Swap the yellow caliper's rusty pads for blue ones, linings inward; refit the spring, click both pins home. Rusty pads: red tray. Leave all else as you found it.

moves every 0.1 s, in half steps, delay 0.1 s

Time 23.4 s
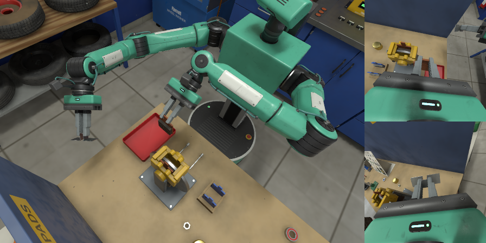C559 R424657325502554416406529516014e457666448 L491649339451567444425500566017e594621317

L482578570517500485500
L488594557519500482500
L494600542521498483500
L497608537522498481500
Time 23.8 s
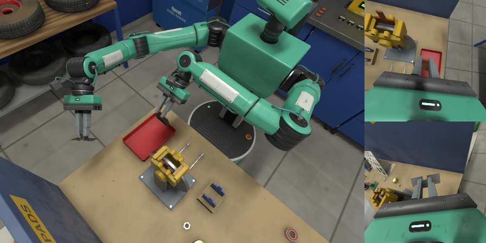C559 R424657325502554416406529516014e457666448 L488668352460580454425500566017e583630321

L498606532522498481500
L498604532522500481500
L497596529518500483500
L498584528517500485500
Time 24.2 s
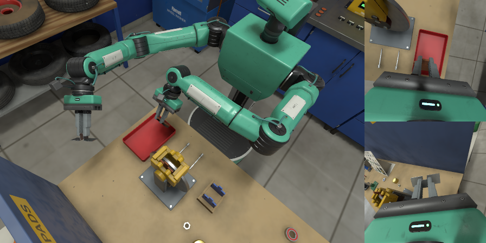C559 R424657325502554416406529516014e457666448 L486692359472590467424500565017e577643322

L499558519512498489500
L501536513507500493500
L503512507504500498500
hold
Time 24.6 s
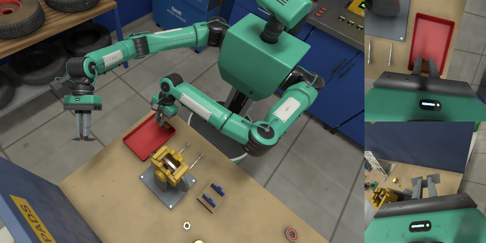C559 R424657325502554416406529516014e457666448 L486701362478594473424501565017e574649324

hold
hold
L507512497500502500500
L509530497500506500500
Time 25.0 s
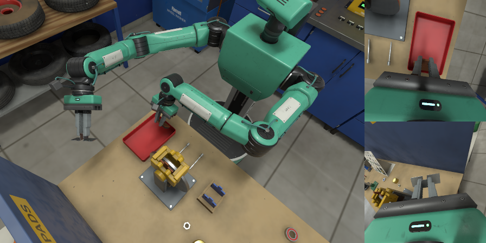C559 R424657325502554416406529516014e457666448 L486702361478594474424500565017e575650323

L508542498
L504542498
L498536496
L491528489
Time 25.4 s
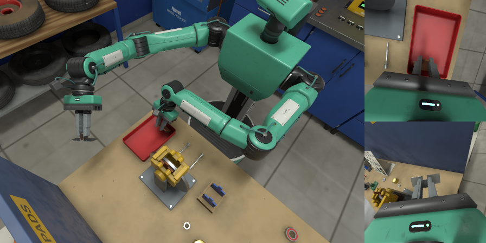C559 R424657325502554416406529516014e457666448 L486711360477594474425501567017e575655322

L485524483
L482530476
L482538476
L485540480
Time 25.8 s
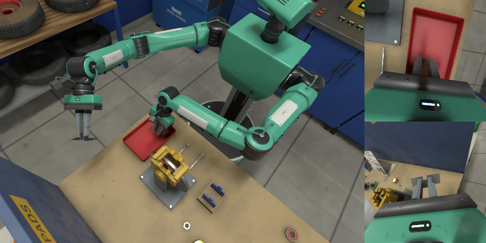C559 R424657325502554416406529516014e457666448 L482717356478594475425500567018e574658323

L488542485
L492540487
L496532492
L499522494499500502516
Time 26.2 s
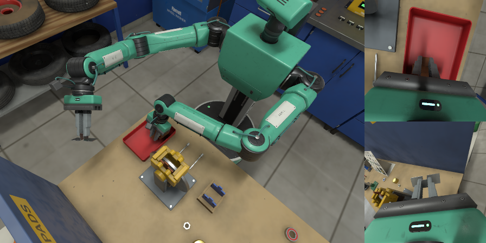C559 R425657325502554416406529516014e457666448 L480724353478594475425500567018e574663324

hold
L503506499
hold
hold
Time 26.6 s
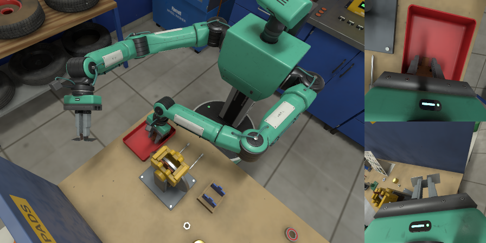C559 R424657325502554416406529516014e457666448 L479726353478594474425500567034e574664324

hold
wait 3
L507480504
L512460508
L518432509496500502500
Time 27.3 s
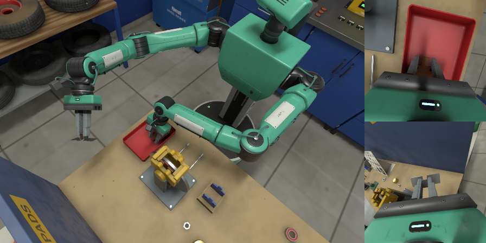C559 R424657325502554416406529516014e457666448 L480724354477594474425500567034e574661323

L523412508494500506500e512446489
L527396496488500511500
L528394483483500515500
L527398470481500518500
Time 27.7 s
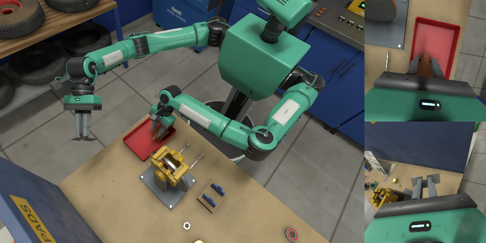C559 R425657325502554416406529516014e457666448 L484705354472590468425500567034e579648320

L526396465478500522500
L526396465477500520500
L528396466477500520500
L526394465477500520500
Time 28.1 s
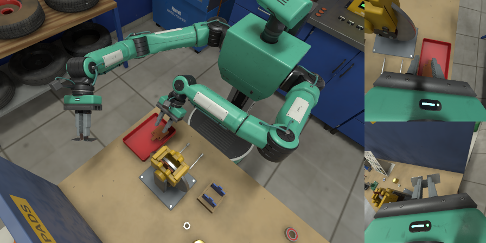C559 R425657325502554416406529516014e457666448 L490683347459579454426500567034e588636315

L528396461477498520500
L531404451478498519500e552452484
L532418437481500518500e562464476
L532444420487500513500e567484468
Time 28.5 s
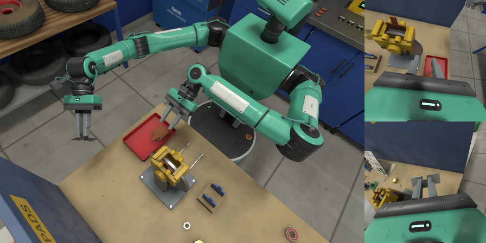C559 R424657325502554416406529516014e457666448 L495662337449563442425500566034e599625311

L532470406493500507500e571504463
L527492402e564516466
L519506407
L507516421
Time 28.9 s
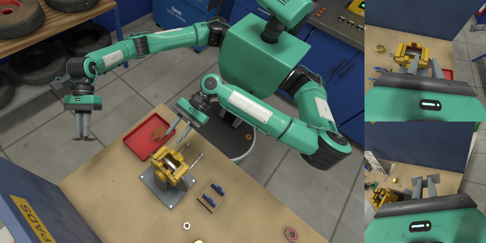C559 R425657325502554416406529516014e457666448 L501657317446558439425500566034e613627304

L494522441
L482526452
L475530462
L477526473
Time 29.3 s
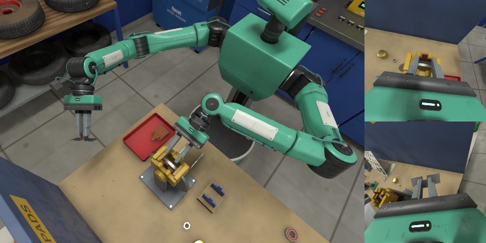C559 R425657325502554416406529516014e457666448 L499662304446558439425500566034e614633302

L483516482499500502466
L494506491
L501500498
L503498499
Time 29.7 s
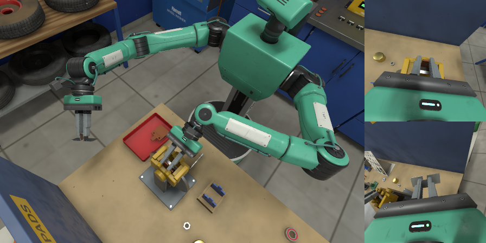C559 R425657325502554416406529516014e457666448 L495665301445557439425500567017e613635302

hold
hold
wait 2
L504480501500500500500
L503462502e498480506
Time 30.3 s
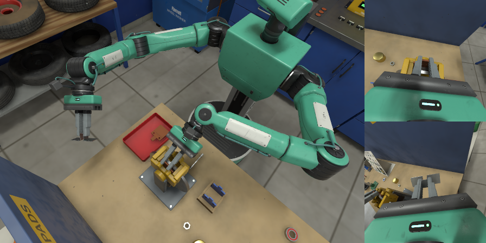C559 R425657325502554416406529516014e457666448 L495665301446558439425500566017e613634302

L503440502e499470509
L503430502e498468511
L502416504
L501416510
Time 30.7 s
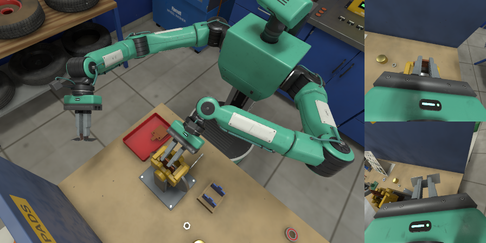C559 R425657325502554416406529516014e457666448 L496653301446558439425500566017e613627304

L493438532501500498500
L484468557502500497500
L472494582505500496500
L466512600506500494500
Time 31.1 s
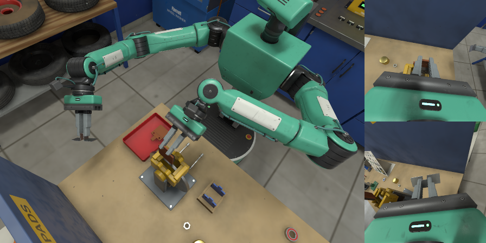C559 R425657325502554416406529516014e457666448 L493642309447560440425500566017e606622309

L466522605507500493500e428492543
L464530604510500492500e426496546
L462546593512500489500
L461566580516500487500
